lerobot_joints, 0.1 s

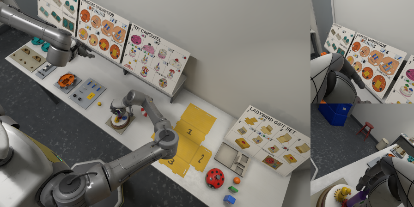R joints 69 39 -88 82 -60 50 104, 523 -5 928, -1 1 -100, -40 92 1, 25, tips 15 30 134, 26 71 136, 7 71 135, -11 43 71. L joints 130 64 -116 122 -111 75 -18, 602 199 1263, 55 -27 -79, -44 -90 0, 15, tips 15 -29 134, 16 -73 135, 7 -47 80, -11 -43 71. Torso joints 824. Base. Camera 201 -449 2015, 41 24 -88, 57 -82 4
{"right_j1.pos": 68.8, "right_j2.pos": 38.7, "right_j3.pos": -88.3, "right_j4.pos": 82.3, "right_j5.pos": -60.0, "right_j6.pos": 49.9, "right_j7.pos": 104.0, "right_grip.pos": 24, "right_thumb_x.pos": 15.2, "right_thumb_y.pos": 30.1, "right_thumb_z.pos": 134.5, "right_index_x.pos": 25.6, "right_index_y.pos": 71.1, "right_index_z.pos": 135.7, "right_middle_x.pos": 6.8, "right_middle_y.pos": 70.7, "right_middle_z.pos": 135.4, "right_ring_x.pos": -10.9, "right_ring_y.pos": 43.3, "right_ring_z.pos": 71.3, "left_j1.pos": 129.7, "left_j2.pos": 63.9, "left_j3.pos": -115.6, "left_j4.pos": 121.6, "left_j5.pos": -111.5, "left_j6.pos": 74.6, "left_j7.pos": -18.3, "left_grip.pos": 14, "left_thumb_x.pos": 15.0, "left_thumb_y.pos": -28.8, "left_thumb_z.pos": 134.1, "left_index_x.pos": 16.1, "left_index_y.pos": -73.1, "left_index_z.pos": 135.4, "left_middle_x.pos": 6.7, "left_middle_y.pos": -46.5, "left_middle_z.pos": 79.5, "left_ring_x.pos": -10.7, "left_ring_y.pos": -43.2, "left_ring_z.pos": 70.9, "t1.pos": 823.8, "forward.pos": 0.0, "left.pos": 0.0, "turn_left.pos": 0.0}

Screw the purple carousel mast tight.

{"right_j1.pos": 70.9, "right_j2.pos": 31.1, "right_j3.pos": -88.1, "right_j4.pos": 71.0, "right_j5.pos": -56.7, "right_j6.pos": 70.1, "right_j7.pos": 78.2, "right_grip.pos": 24, "right_thumb_x.pos": 15.0, "right_thumb_y.pos": 30.0, "right_thumb_z.pos": 134.5, "right_index_x.pos": 25.6, "right_index_y.pos": 71.2, "right_index_z.pos": 135.2, "right_middle_x.pos": 6.3, "right_middle_y.pos": 71.1, "right_middle_z.pos": 135.4, "right_ring_x.pos": -11.1, "right_ring_y.pos": 43.4, "right_ring_z.pos": 70.8, "left_j1.pos": 129.8, "left_j2.pos": 64.0, "left_j3.pos": -115.6, "left_j4.pos": 121.6, "left_j5.pos": -111.5, "left_j6.pos": 74.6, "left_j7.pos": -18.3, "left_grip.pos": 14, "left_thumb_x.pos": 15.3, "left_thumb_y.pos": -28.8, "left_thumb_z.pos": 134.1, "left_index_x.pos": 15.9, "left_index_y.pos": -72.6, "left_index_z.pos": 135.3, "left_middle_x.pos": 6.5, "left_middle_y.pos": -46.8, "left_middle_z.pos": 79.9, "left_ring_x.pos": -10.7, "left_ring_y.pos": -43.3, "left_ring_z.pos": 70.6, "t1.pos": 823.9, "forward.pos": 0.0, "left.pos": 0.1, "turn_left.pos": 0.0}
